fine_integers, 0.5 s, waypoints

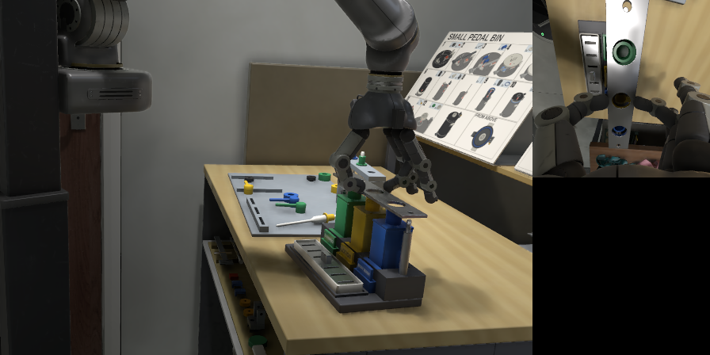R 343 -539 981, 1 -1 -100, 91 -40 1, 37, tips 0 -31 159, 30 95 176, 0 29 160, -30 98 175. Base. Camera -450 -1146 1234, 64 73 -24, 76 -65 6
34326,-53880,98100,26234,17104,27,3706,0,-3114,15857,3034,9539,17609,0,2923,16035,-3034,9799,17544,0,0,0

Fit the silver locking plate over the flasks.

34206,-53837,95627,26177,17066,37,2209,0,-2385,15526,3034,9530,17617,0,1632,15518,-3034,9790,17551,1,-1,-1
